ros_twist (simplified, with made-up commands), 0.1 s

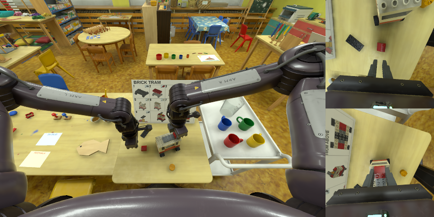R 396 -79 135, 3 -6 -100, -94 -34 0, 30. L 369 144 82, 0 0 -100, -100 -8 0, 15. Base. Head -1 50. Camera 129 0 669, 64 -1 -77, -1 -100 0

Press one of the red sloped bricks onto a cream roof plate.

right_twist: {linear: {x: 0.011, y: 0.004, z: 0.009}, angular: {x: 0.00, y: 0.00, z: 0.00}}
right_gripper: {position: 0.000}
left_twist: {linear: {x: 0.000, y: 0.000, z: 0.000}, angular: {x: 0.00, y: 0.00, z: 0.00}}
left_gripper: {position: 0.015}
cmd_vel: {linear: {x: 0.000, y: 0.000}, angular: {z: 0.00}}
head: {pan: 0.00, tilt: 0.00}
